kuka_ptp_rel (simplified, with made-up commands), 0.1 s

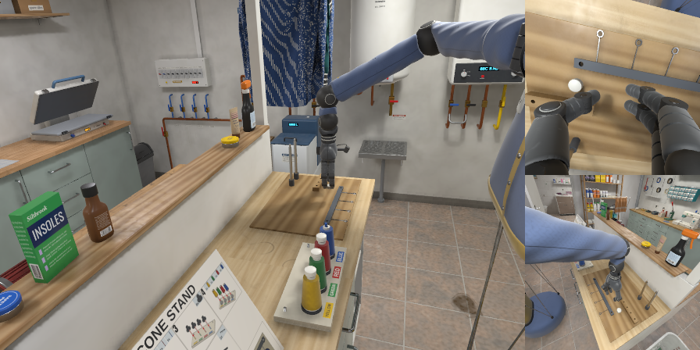R joints 95 71 -121 96 -64 -1 17, 647 -635 944, -1 0 -100, -12 99 0, 42, tips 0 -33 177, 15 31 178, -15 32 179. Torso joints 891. Base. Camera 376 784 1600, 35 -85 -39, -94 -35 -7

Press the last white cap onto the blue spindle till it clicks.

PTP_REL {A1 0.11, A2 -0.08, A3 -1.14, A4 -2.64, A5 1.12, A6 1.35, A7 -0.67}
